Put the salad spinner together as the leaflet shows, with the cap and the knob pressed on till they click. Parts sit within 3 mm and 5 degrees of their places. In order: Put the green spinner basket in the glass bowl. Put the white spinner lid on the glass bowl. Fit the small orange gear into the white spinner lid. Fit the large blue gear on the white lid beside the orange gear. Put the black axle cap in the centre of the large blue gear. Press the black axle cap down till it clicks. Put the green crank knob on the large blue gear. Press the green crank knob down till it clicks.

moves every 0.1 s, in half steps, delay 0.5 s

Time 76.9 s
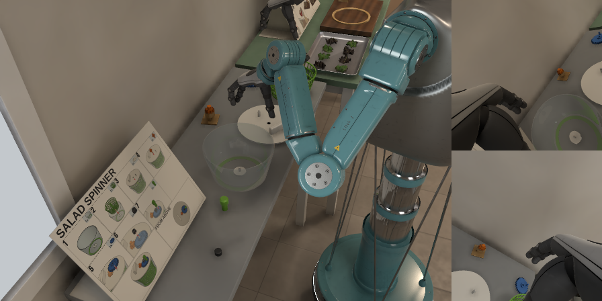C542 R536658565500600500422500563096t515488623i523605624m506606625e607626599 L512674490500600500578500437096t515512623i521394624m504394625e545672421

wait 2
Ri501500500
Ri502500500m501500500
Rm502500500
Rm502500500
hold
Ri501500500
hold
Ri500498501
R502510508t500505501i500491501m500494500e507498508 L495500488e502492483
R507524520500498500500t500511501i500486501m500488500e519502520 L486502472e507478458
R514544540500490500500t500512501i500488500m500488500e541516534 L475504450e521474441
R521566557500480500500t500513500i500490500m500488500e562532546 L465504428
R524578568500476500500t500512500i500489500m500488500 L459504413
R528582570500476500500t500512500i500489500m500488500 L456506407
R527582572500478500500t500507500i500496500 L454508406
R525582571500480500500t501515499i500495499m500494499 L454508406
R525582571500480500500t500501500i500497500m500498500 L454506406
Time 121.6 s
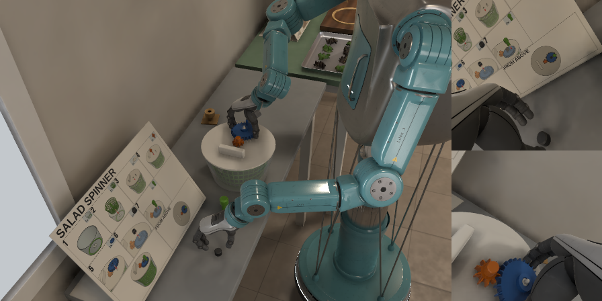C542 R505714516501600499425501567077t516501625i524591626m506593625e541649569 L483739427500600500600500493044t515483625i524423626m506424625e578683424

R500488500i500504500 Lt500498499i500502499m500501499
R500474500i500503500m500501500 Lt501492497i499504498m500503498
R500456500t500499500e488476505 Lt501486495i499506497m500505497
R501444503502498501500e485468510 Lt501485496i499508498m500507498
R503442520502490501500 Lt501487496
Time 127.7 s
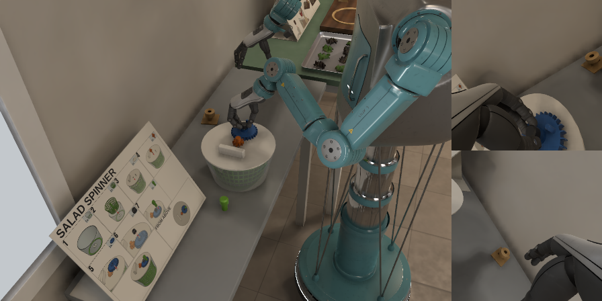C542 R518695580501600500400501507094t515492624i524601626m506601625e577624640 L505709516500600499600500493012t514467624i524440625m506441624e564682453

Lt500501500i500499500m500499500
Lt500501500i500498500m500498500
Lt500502500i500497500m500498500
Lt500502500i500497500m500497500
Lt501507500i500493500m500492500
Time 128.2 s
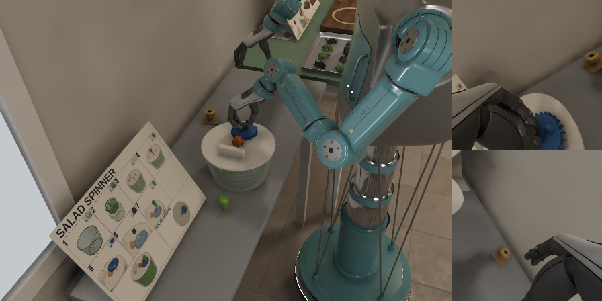C542 R518695580501600500400501507094t515492624i524601626m506601625e577624640 L506709516500600499600500493013t514467624i524440625m506440624e564682453

hold
Li500495500m500495501
hold
hold
hold
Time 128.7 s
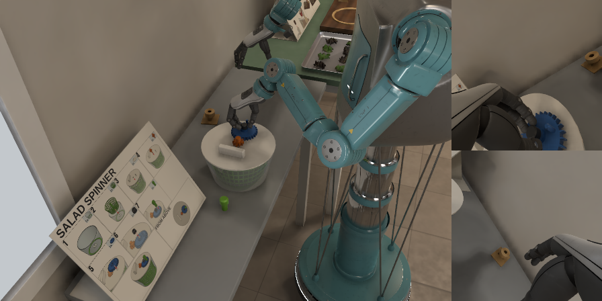C542 R518695580501600500400501507094t515492624i524601626m506601625e577624640 L506709516500600499600500493020t514471624i524436625m506437625e564682453

L500490500
L500470500
L493464501
L483476502
L474492502
L469502503
L473510503
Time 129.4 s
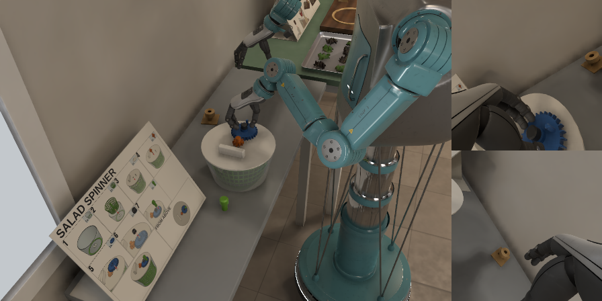C542 R518695580501600500400501507094t515492624i524601626m506601625e577624640 L506708516500600499600500493031t515476624i524430625m506430625e564682453

L487512502
L498516499
L503520499
L503522499
L502528496
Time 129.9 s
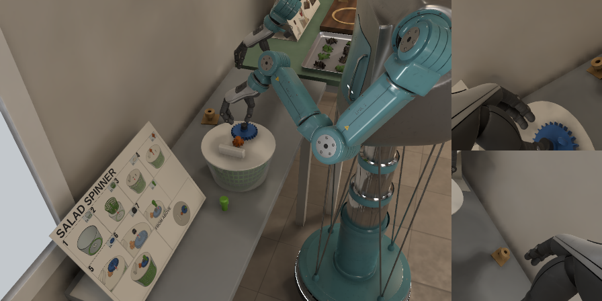C542 R518695580501600500400501507094t515492624i524601626m506601625e577624640 L501703517500600499600500493031t515476624i524430625m506430625e560680455

L502532496
hold
hold
Lt502501501
hold
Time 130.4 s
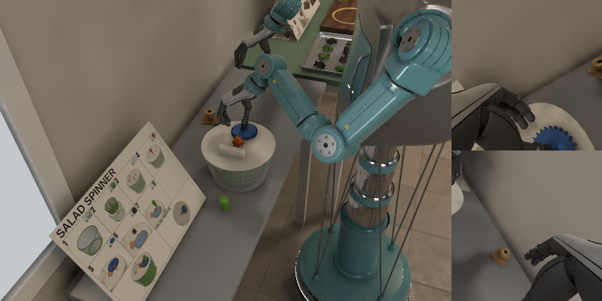C542 R518695580500600500400500507094t515492624i524601626m506601625e577624640 L499706517500600500600500493031t515476624i524430625m506430625e560680456

L501528494t503501501
L500518496e501502489
L500502496
L499480497t502502502
L498460495t501505501i500497500m501496500
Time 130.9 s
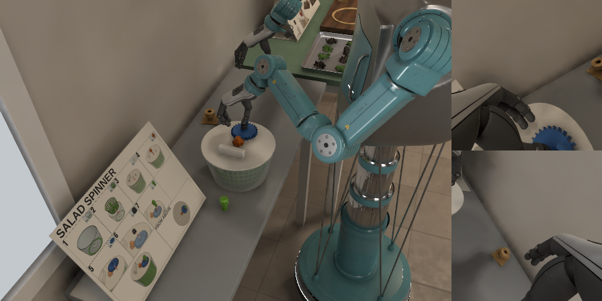C542 R518695580500600500400500507094t515492624i524601626m506601625e577624640 L499706518501600501600499493031t514476624i524430625m506430625e560680456

L494450474501504503500t500508500i500492500m501491500
L486460447502510501500t499507499m500492500e482486446
L479486418500512500500i500495500e490488419
L475512401500512500500e506494407
L476526395500512500500t499500500
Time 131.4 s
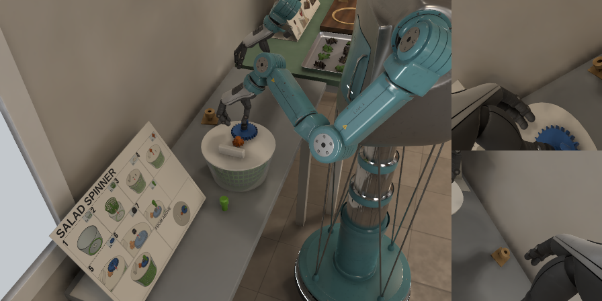C542 R518695580501600500400501507094t515492624i524601626m506601625e577624640 L499704517501600499600499493033t516478625i524430625m506430625e559680455

L477528393500510500500
L476528395500510500500
L477534398500510500500
L479550406500512500500
L481566419500512500500
